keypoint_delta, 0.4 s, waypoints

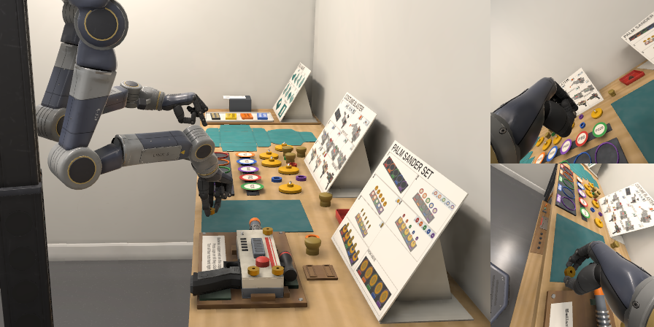R -86 563 1550, 0 100 0, 33 0 94, 18, tips 15 30 124, 23 62 125, 6 63 125, -9 40 60, -21 41 54. L -123 395 1850, 64 76 3, -76 65 -3, 0, tips 21 -44 80, 17 -48 125, 6 -44 74, -10 -40 66, -22 -39 59. Base. Camera 614, 0 27 96, 100 -1 0

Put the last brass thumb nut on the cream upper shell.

R542455422516500514482500486t501512497i499494498m500494498r499501497l500501497 L500500500t500500501i500500500m500500500r500500500l500500500 B500500500
